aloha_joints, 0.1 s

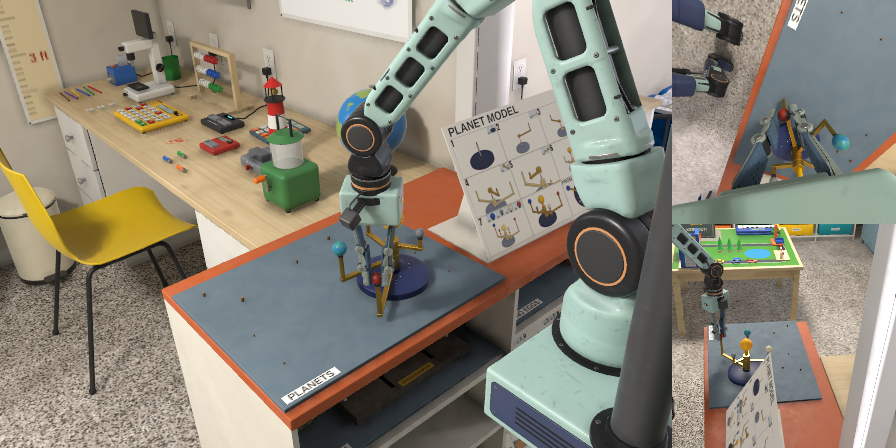R joints 7 21 22 124 -20 36 -101, 426 68 128, 6 -6 -100, 76 65 1, 19. Torso joints 321. Camera -286 645 747, 71 -50 -49, -60 -79 -7
[0.114, 0.360, 0.380, 2.157, -0.351, 0.635, -1.755, 0.14, 0.321]

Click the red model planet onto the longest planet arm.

[0.107, 0.379, 0.369, 2.159, -0.365, 0.617, -1.742, 0.07, 0.320]
